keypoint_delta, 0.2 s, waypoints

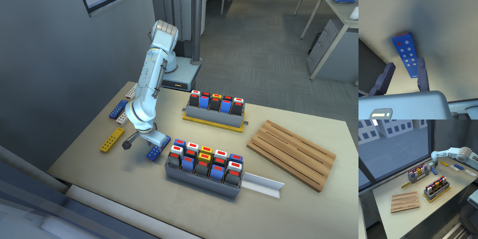R -151 573 373, -2 100 -3, -85 0 52, 51. Base. Camera 624, -4 75 66, 100 5 0

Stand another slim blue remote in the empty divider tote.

R484501475505501506505501506 B500500500
